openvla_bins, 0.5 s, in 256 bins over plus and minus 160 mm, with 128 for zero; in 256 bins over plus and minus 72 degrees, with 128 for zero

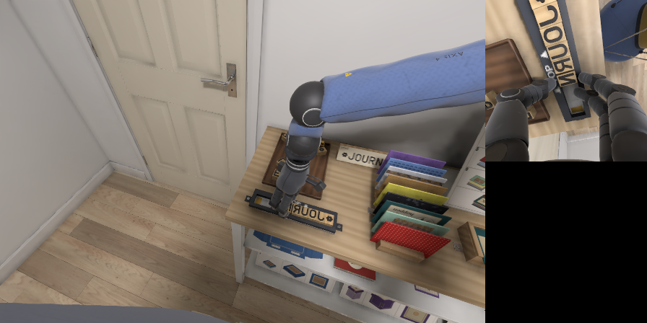R 140 128 723, 0 68 73, -64 56 -52, 36, tips 0 -30 176, 15 32 178, -15 25 177. Base. Camera 664, 0 -68 -73

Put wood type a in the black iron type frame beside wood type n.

133 93 136 128 143 144 69 128 128 128 128 127 128 128 130 129 128 128 128
